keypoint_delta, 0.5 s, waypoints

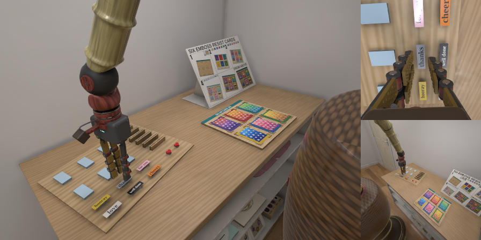R -189 432 482, -1 100 0, 83 0 -56, 26. Base. Camera 489, -2 49 87, 100 5 0

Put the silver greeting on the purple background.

R500523500 B500500500
